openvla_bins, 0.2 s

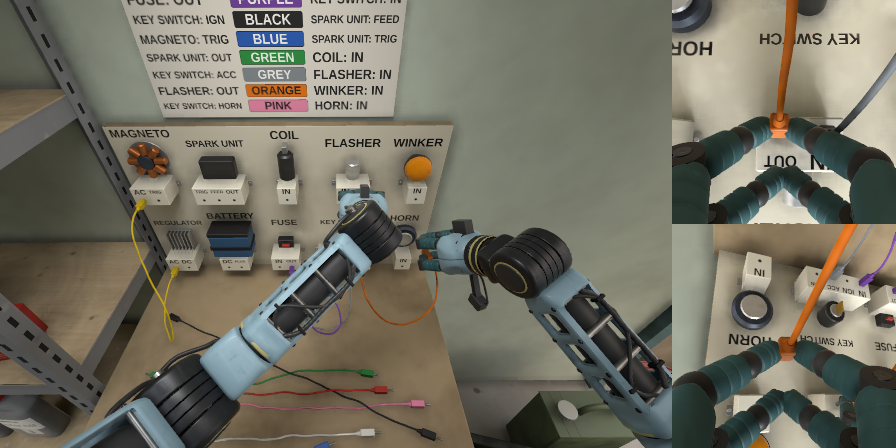R 177 43 608, -28 -2 96, -94 23 -26, 6, tips 19 -9 131, 19 13 132, -19 5 129, -19 -5 130. L 49 -44 655, 1 -25 97, -100 -1 1, 6, tips 18 8 131, 19 -14 131, -19 -5 130, -19 5 130. Base. Head 0 41. Camera 1501, 0 -75 -66

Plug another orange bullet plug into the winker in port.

128 128 128 128 128 128 0 128 128 128 128 128 128 128 128 128 128 128 128 127 125 129 138 128 128 0 128 128 128 127 128 128 128 128 128 128 128 128 128 128 128 128 128
